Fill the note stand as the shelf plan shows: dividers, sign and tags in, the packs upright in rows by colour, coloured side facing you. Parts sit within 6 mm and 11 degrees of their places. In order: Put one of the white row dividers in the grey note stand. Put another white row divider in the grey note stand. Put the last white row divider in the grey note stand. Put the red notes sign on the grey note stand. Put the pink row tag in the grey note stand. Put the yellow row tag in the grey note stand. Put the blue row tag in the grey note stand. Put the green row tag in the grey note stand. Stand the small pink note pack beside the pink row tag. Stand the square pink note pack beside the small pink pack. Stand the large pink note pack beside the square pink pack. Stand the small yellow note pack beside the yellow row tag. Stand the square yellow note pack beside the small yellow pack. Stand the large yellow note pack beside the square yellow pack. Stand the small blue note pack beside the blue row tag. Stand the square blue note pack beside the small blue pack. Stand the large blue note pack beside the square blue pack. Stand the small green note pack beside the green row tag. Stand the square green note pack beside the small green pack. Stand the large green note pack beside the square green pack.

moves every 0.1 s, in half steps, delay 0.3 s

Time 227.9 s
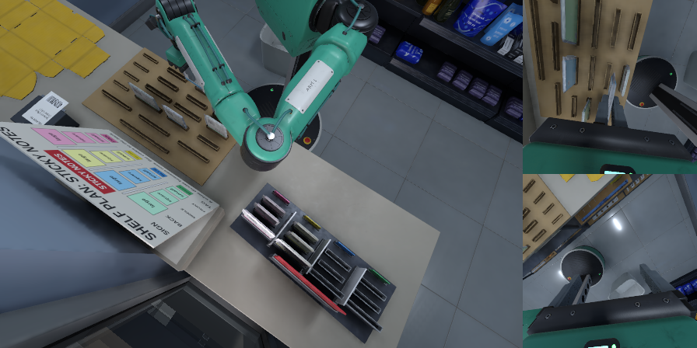C571 R413617497500600499449501586110e445603574 L460662378499600500557501582007e511622304

L573498414500502500500
L573500414
L573500414500504498500
L573498416
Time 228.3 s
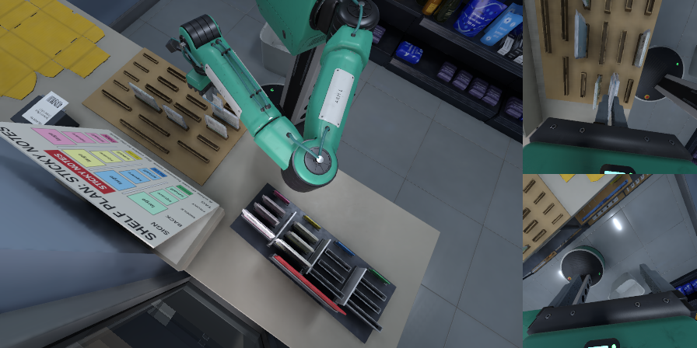C571 R413617497500600499449501586110e445603574 L475662360499600500558500581007e534622292

L573498416498504500500
L573498414
L573498414500502500500
L571500416500502500500
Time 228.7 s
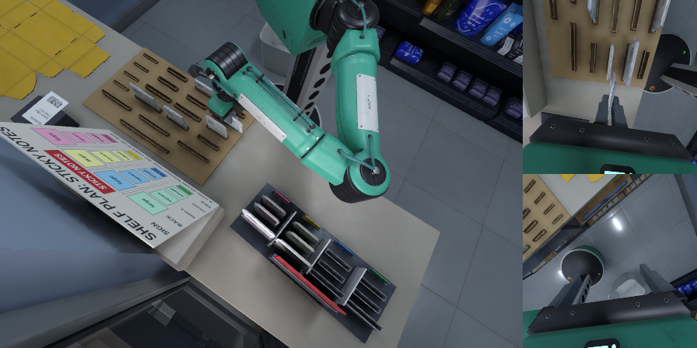C571 R413617497500600499449501586110e445603574 L490662341500600500560500580007e561622287

L573500416500504500500
L573500416
L573500414498502500500
L571500414498502498500e587494537
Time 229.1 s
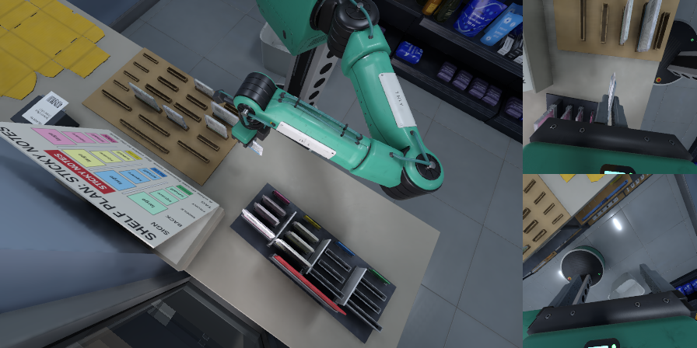C571 R413617497500600499449501586110e445603574 L505662323500600501562500579007e589620289

L571500414498502498500e577494538
L571500416498502500500e571490540
L573500416498502500500e565486539
L573500416e555492536
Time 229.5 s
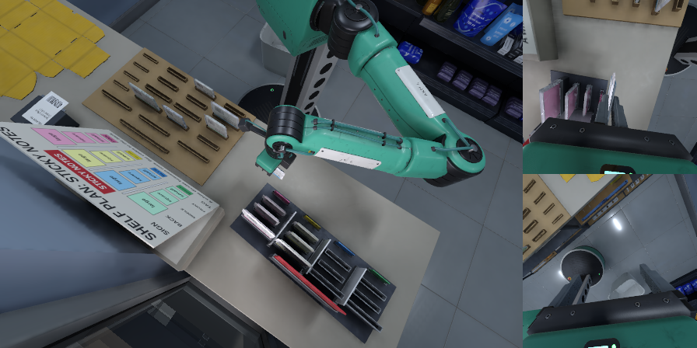C571 R413617497500600499449501586110e445603574 L520663305500600501563500577007e611618297

L573500414
L573502416500502500500
L571500416
L571500416
